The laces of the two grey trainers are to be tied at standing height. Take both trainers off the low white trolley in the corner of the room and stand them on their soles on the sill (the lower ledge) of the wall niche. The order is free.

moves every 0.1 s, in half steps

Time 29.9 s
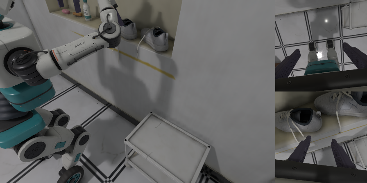C544 R474583487532585541546524415061e473567399 L416560455500600500579500439128e345515450

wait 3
R498502500
hold
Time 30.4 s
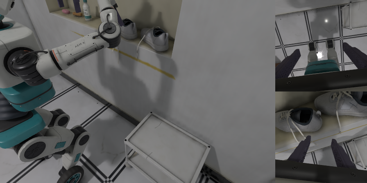C544 R474583487532585541546524415061e473567399 L416560455500600500579500439128e345515450

hold
hold
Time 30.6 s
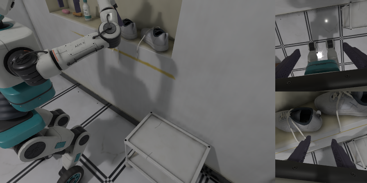C544 R474583487532585541546524415061e473567399 L416560455500600500579500439128e345515450

hold
hold
